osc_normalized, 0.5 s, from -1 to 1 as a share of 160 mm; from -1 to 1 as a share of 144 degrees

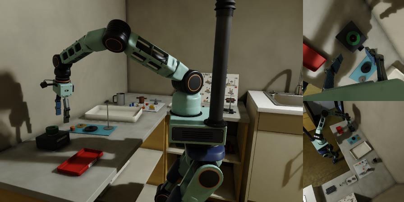R 651 -22 157, 16 -10 -98, 75 -63 19, 86. Camera 81 944 494, 11 -96 -24, -99 -12 1

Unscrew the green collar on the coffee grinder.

[0.272, 0.111, -0.081, 0.060, 0.038, -0.330, -0.25]
